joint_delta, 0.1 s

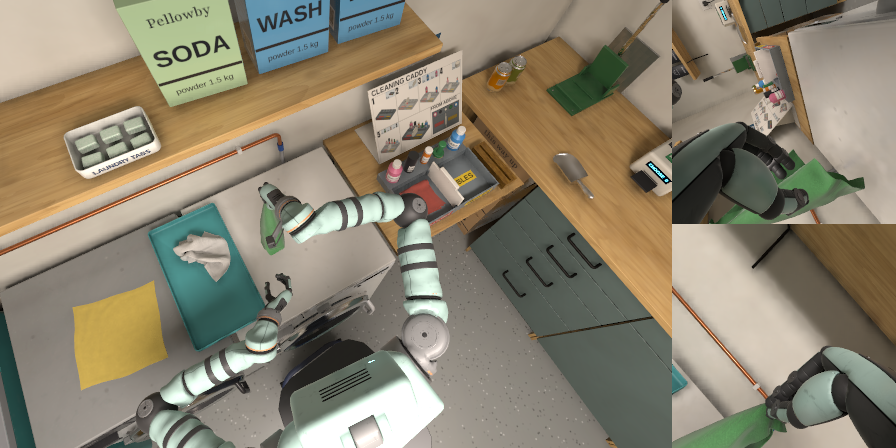R joints 86 55 -52 111 78 -105 102, 560 -125 375, 38 0 -93, 93 0 38, 0, tips 12 33 105, 18 38 104, 3 41 106. L joints 57 40 -67 134 27 -71 11, 414 -28 193, 89 -10 -45, 10 99 -1, 22, tips 13 -22 104, 18 -56 105, 3 -56 105. Torso joints 300. Base. Camera 130 12 1234, 29 -26 -92, -59 -81 4

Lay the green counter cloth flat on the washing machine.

Rt502511496i498495497m501496498 L495437478452413521476499t500499500i500500500m500500500 B500500500
